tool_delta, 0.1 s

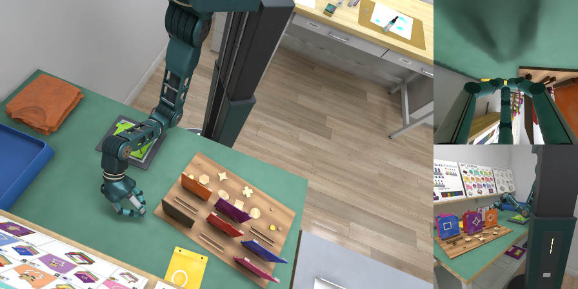R -138 804 123, 52 69 -51, 83 -25 50, 7, tips 0 -13 153, 10 6 152, -10 6 153. Base. Camera 863, 14 89 44, 99 -15 0

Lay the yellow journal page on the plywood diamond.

R473508512510509488544t500479500i520512501m479512500 B500500500
